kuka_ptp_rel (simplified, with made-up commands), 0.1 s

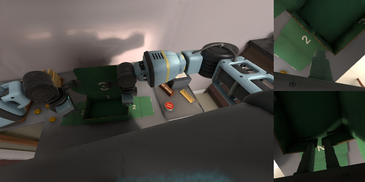R joints 101 21 -97 105 77 -79 4, 419 -34 871, 1 6 -100, 99 -15 0, 20. L joints 93 52 -83 120 77 -85 1, 415 210 901, 2 -6 -100, -92 -40 0, 0. Torso joints 452. Base. Head -14 56. Camera 154 -18 1355, 55 -14 -82, -25 -97 0

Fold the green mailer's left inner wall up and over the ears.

R: GRIP(22.3)
L: PTP_REL {A1 -0.62, A2 1.89, A3 0.54, A4 -0.54, A5 -0.56, A6 0.16, A7 4.48}
